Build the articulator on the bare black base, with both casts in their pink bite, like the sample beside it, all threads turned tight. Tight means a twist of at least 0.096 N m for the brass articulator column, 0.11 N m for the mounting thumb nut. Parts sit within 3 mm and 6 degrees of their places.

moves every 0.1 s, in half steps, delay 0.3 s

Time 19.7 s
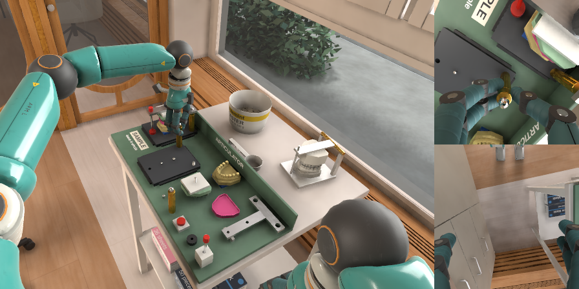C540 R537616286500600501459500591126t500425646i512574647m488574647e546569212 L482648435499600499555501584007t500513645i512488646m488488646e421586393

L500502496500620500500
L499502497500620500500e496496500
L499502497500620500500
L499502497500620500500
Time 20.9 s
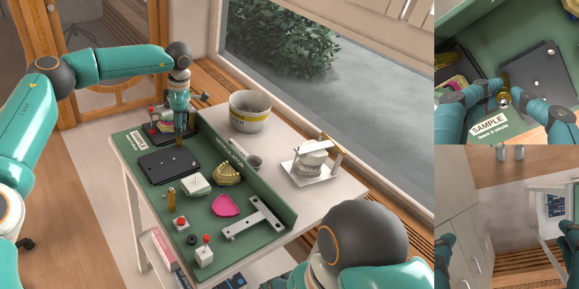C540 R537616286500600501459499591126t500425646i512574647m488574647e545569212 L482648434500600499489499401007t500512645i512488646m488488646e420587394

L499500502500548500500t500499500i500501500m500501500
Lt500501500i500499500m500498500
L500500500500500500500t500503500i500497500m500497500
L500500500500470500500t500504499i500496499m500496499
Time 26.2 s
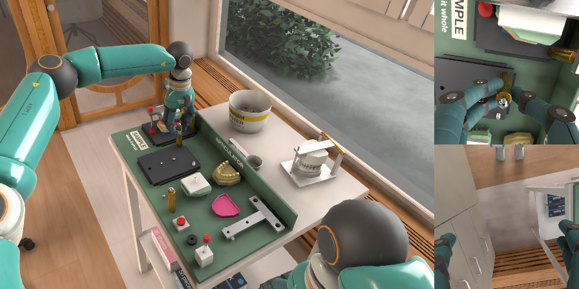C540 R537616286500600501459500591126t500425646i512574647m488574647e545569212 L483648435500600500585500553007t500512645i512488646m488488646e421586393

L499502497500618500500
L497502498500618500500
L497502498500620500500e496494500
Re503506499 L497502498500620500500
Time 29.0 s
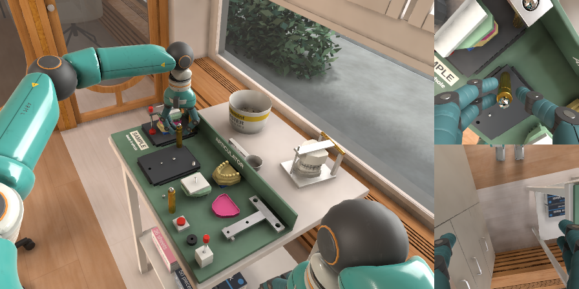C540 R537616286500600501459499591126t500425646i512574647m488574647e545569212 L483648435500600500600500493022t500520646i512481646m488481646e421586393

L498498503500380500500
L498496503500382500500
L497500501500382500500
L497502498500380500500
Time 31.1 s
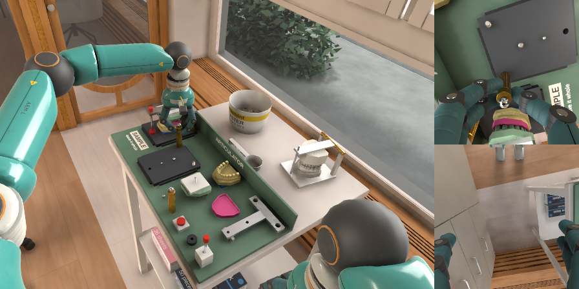C540 R537616286500600501459499591126t500425646i512574647m488574647e546569212 L481648435499600500403499478008t500513645i512487646m488488647e420584393

L501502503500618500500
L502502501500620500500t500490496m500507498e504498500
L503502502500620500500t500489495i500509497m500508497
L503502502500618500500t500487494i500510496m500509496
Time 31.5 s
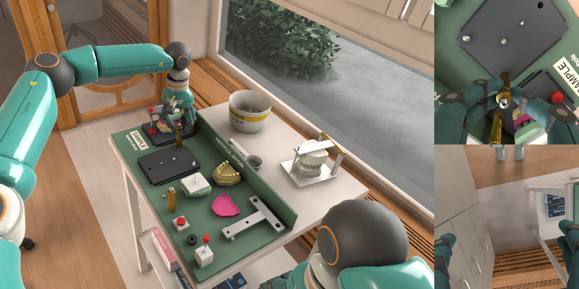C540 R537616286500600501459499591126t500425646i512574647m488574647e546569212 L481648435500600500406500535008t500512645i512488646m488488646e420585393

L503502499500618500500
L503502499500620500500t500488495
L503502499500620500500m500508497
L504500498500620500500
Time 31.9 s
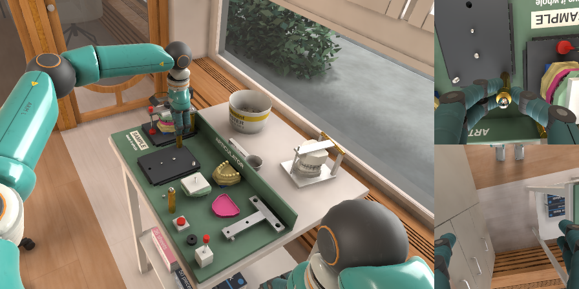C540 R537616286500600501459500591126t500425646i512574647m488574647e545569212 L482648436500600500468500595007t500512645i512488646m488488646e420585393

L504500498500620500500e502498501
L502502497500620500500
L502502497500618500500
L500502496500618500500
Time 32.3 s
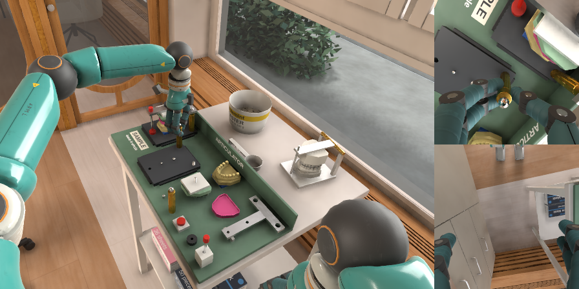C540 R537616286500600501459499591126t500425646i512574647m488574647e545569212 L482648435500600499554501584007t500512645i512488646m488488646e421586393

L499502497500620500500
L499500497500620500500
L499500497500620500500
L498502496500620500500e497496501
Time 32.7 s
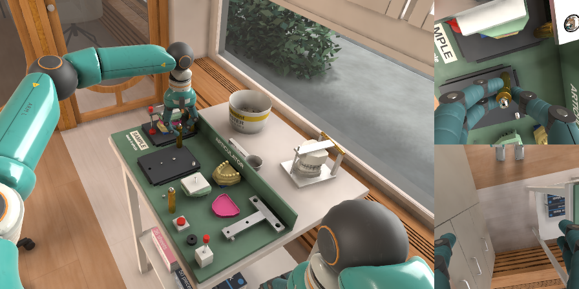C540 R537616286500600500459500591126t500425646i512574647m488574647e545569212 L483648435500600499599500512007t500512645i512488646m488488646e421586393

Re503506499 L497502498500620500500
L497502498500618500500
L497500498500618500500e496500500
L497500501500620500500
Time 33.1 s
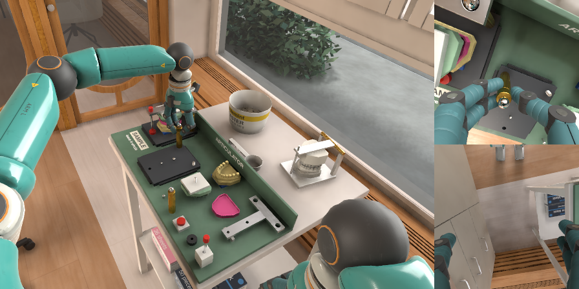C540 R537616286500600501459499591126t500425646i512574647m488574647e545569212 L483648434499600499571500430007t500512645i512488646m488488646e420587393

L497502501500620500500
L497502501500620500500
L496500502500618500500
L498500503500594500500t500494497i500505498m500505498
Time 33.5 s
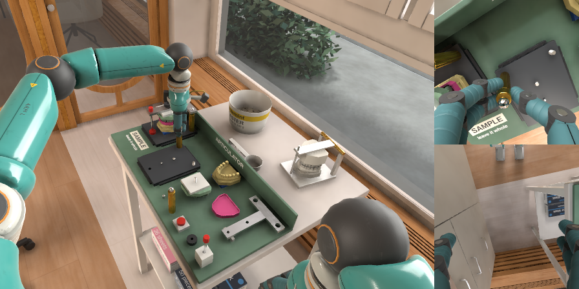C540 R537616286500600501459499591126t500425646i512574647m488574647e545569212 L482648434499600500490500401007t500512645i512488646m488488646e420587393

L499500502500548500500t500500499i500501500m500501500
L500500500500514500500t500501500i500498500m500498500
L500500500500500500500t500502500i500497500m500497500
Re500498500 L500500500500472500500t500503500i500496500m500496500e503492499
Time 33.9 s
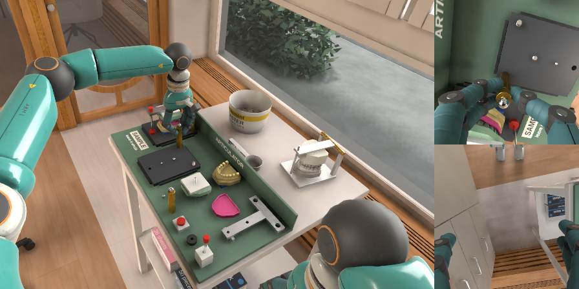C540 R537616286500600501459499591126t500425646i512574647m488574647e545569212 L482648434499600500425499434008t500513645i512488646m488488646e419587394

L503500499500428500500t500506500i500495500m500495500
L504498498500400500500
L503498499500392500500i500498500
L503500499500390500500
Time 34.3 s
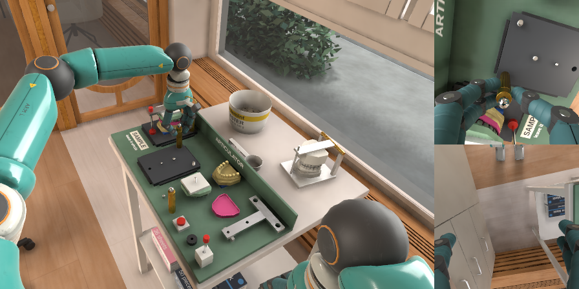C540 R537616286500600500459500591126t500425646i512574647m488574647e545569212 L482649434499600500434499425014t500516645i512484646m488485646e419587393

L502500501500390500500
L502500501500390500500
L502500501500388500500
L502500501500388500500e502496501
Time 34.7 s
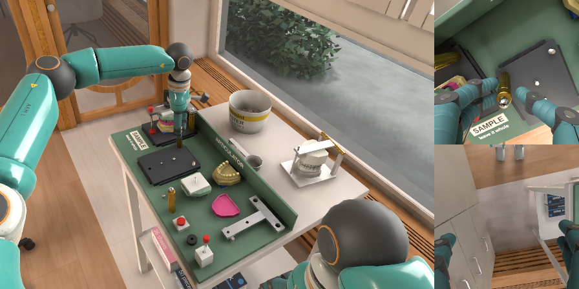C540 R537616286500600501459499591126t500425646i512574647m488574647e545569212 L482648434499600500509500400022t500520645i512481646m488481646e420587393

Re502504501 L502500501500390500500
L502500501501390498500
L501504503500390500500e502498501
L500498504500388500500
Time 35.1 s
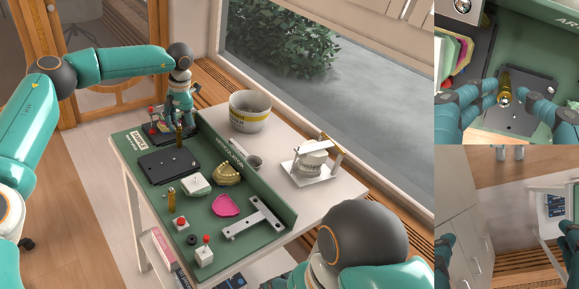C540 R537616286500600501459499591126t500425646i512574647m488574647e545569212 L483648434499600499580500440022t500520645i512481646m488481646e420587394

L499500502500388500500
L499504502499390502500
L501500503500390500500
L499500502500390500500t500496500i500504500m500504500
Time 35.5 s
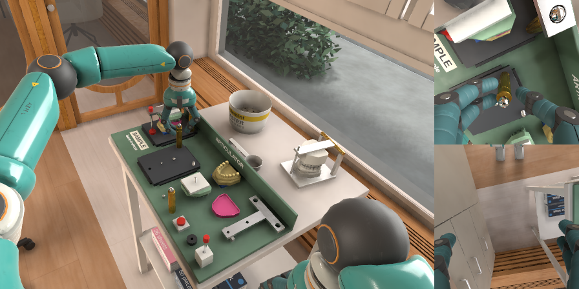C540 R537616286500600501459499591126t500425646i512574647m488574647e545569212 L483648435500600499598500518022t500520645i512481646m488481646e421586393

Re500498500 L497498501500390500500e501492498
L497498501500412500500t500496500i500504500m500504500
L500500500500454500500t500496500i500505500m500504500
L499498502500486500500t500496500m500504500
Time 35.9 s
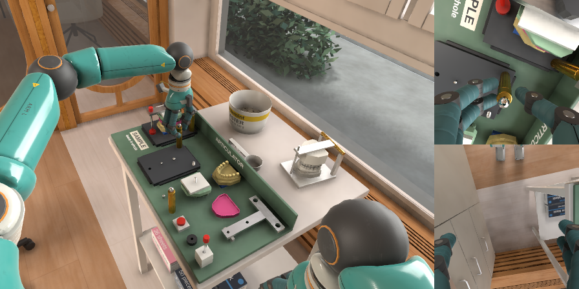C540 R537616286500600501459499591126t500425646i512574647m488574647e545569212 L482648435500600499554501584018t500518645i512483646m488483646e421586393

L500500500t500496500i500505500m500504500
Lt500499500i500501500m500501500
Lt500495497i500504498m500504498
Lt500490496i500507497m500507497
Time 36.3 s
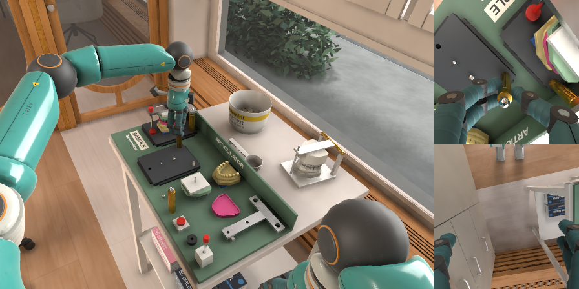C540 R537616286500600501459499591126t500425646i512574647m488574647e545569212 L482648435500600500525501597010t500514646i512487647m488487647e421585393

L500502500500524500500t500483491i500513494m500513494
L501502498500566500500t500475486i500519491m500519491
L502502497500596500500t500475486i500520491m500519491
L502500497500606500500t500475486i500520491m500519491
L502500497500608500500
L502500497500608500500
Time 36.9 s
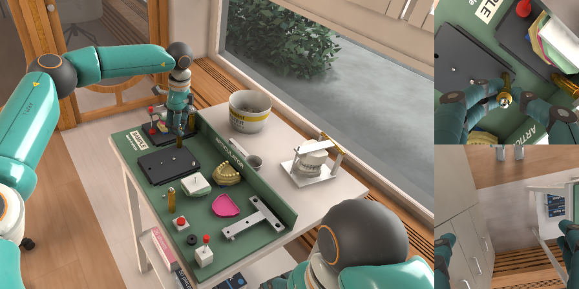C540 R537616286500600501459499591126t500425646i512574647m488574647e545569212 L482649435500600500546501589006t500512644i512489646m488489646e421586393

L500500496500608500500
L500500496500606500500
L500500496500606500500e497496501
Re502504501 L499500495500608500500
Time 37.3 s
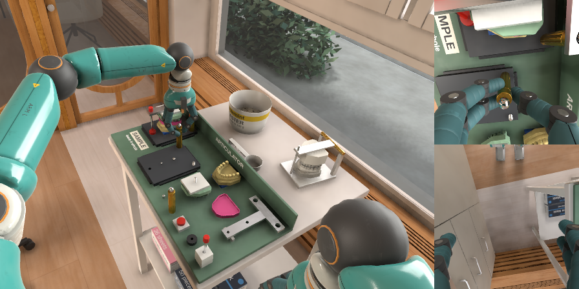C540 R537616286500600501459499591126t500425646i512574647m488574647e545569212 L483649435499600500596501529006t500512644i512489646m488489645e421586393

L498500496500608500500
L498500496500606500500e497498498
L498498496498600499500
L497498498498588499500
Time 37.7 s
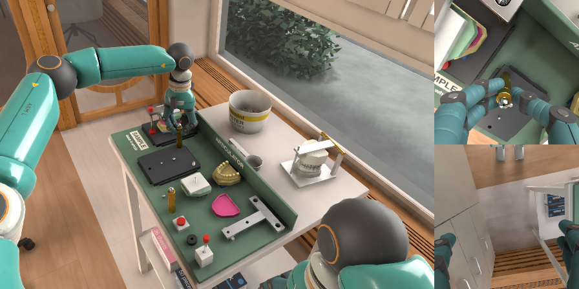C540 R537616286500600501459499591126t500425646i512574647m488574647e545569212 L483649434499600500587500451006t500512644i512489646m488489645e420586393

L498500499500578500500
L498498499500576500500
L500498500500558500500
L500498500500528500500i500522489m500517492
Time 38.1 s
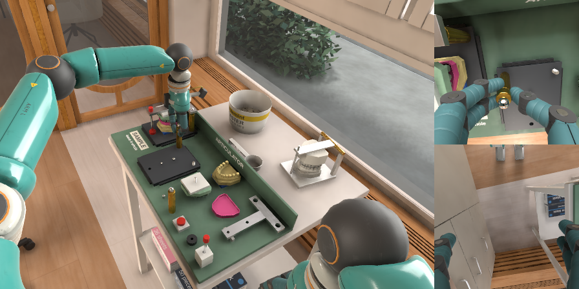C540 R537616286500600500459500591126t500425646i512574647m488574647e545569212 L482649434500600499532500405005t500511644i512489646m488490645e420586393

hold
hold
Lt500482491i500518492m500511495
L501500498498498499500t500494498i500506498m500504499
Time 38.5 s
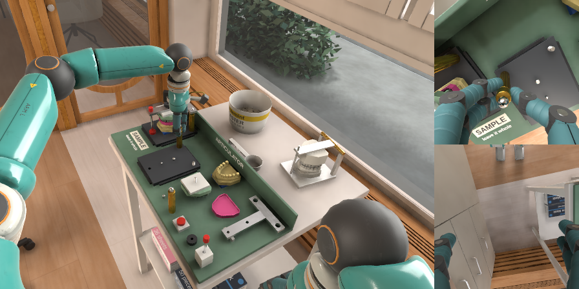C540 R537616286500600501459500591126t500425646i512574647m488574647e545569212 L482649434499600500493500400005t500511644i512487646m488492645e419587393

L501498498498500499500t500501500i500499500m500499500
L503500499500502500500t500502500i500498500m500498500
L503500499t500503500i500498500m500497500
L503496499500498500500t500504500i500497500m500496500
L503478499t500505500i500496499m500491500
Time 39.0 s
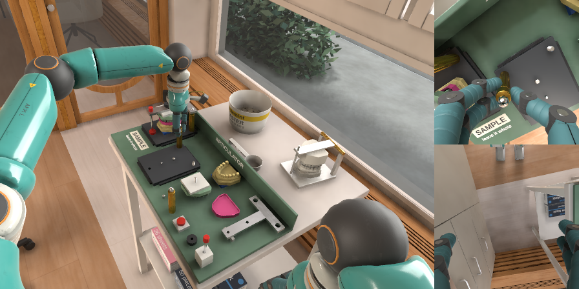C540 R537616286500600501459499591126t500425646i512574647m488574647e545569212 L482649434500600499494499400007t500512645i512486647m488491646e419587393

L501456498500496500500m500491500
L501444491500482500500t500505501i500496500m500490500
L499444478500462500500t500504501m500494501
L499456451500436500500m500498501
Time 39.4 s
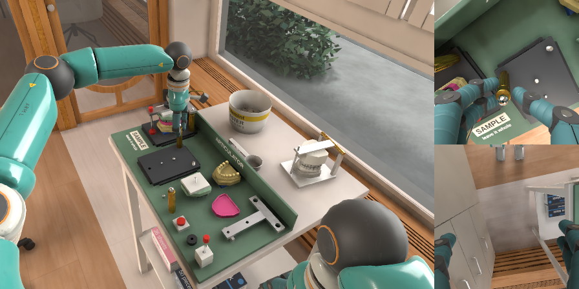C540 R537616286500600501459500591126t500425646i512574647m488574647e545569212 L482647434500600499494499400016t500517645i512482647m488485646e419586393

L502470424499416502500t500502500
L503482410499408502500
L502490408500408500500m500501500
L502496408498408499500
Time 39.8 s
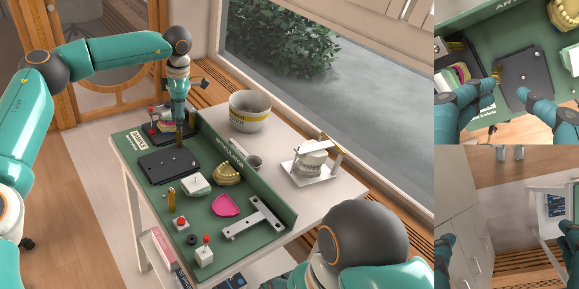C540 R537616286500600501459499591126t500425646i512574647m488574647e545569212 L482636428500600500522500402026t500521645i512479647m488477647e416583392

L502500408498406499500
L502504408497406501500
L502506408497406501500
L502508408497406501500
